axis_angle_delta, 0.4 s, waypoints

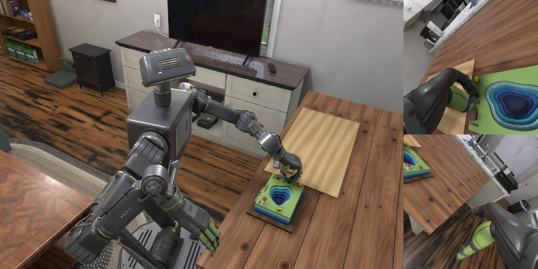R 301 -420 1085, -1 0 -100, 100 0 -1, 96, tips 15 -12 123, 21 106 124, 4 106 125, -13 107 122, -28 104 102. L 570 81 923, 6 9 -99, -96 -26 -8, 13, tips 15 -32 124, 24 -60 125, 6 -60 125, -10 -42 58, -22 -42 52. Base. Camera 447 -947 1829, -20 79 -58, 96 27 2

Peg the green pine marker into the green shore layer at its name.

right position: 0.0 0.0 0.0
left position: -0.1 0.0 1.3; gripper: 3.2; thumb: 0.0 0.9 0.0; index: 0.0 -1.0 0.0; middle: 0.0 -1.0 0.0; ring: 0.0 0.1 0.5; little: 0.1 0.3 0.6
